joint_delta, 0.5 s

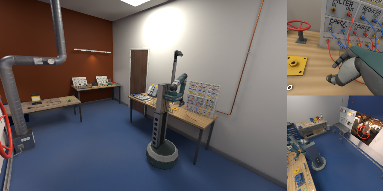R joints -89 57 133 -49 41, 32 417 947, -39 16 -91, 54 84 -8, 14, tips 15 27 125, 15 68 125, 6 44 74. Torso joints 855. Base. Camera 903 -1590 1711, -64 71 -28, 73 68 5

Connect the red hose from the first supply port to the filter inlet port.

R661514509469151499t500500500i500500500m500500500 B500500500
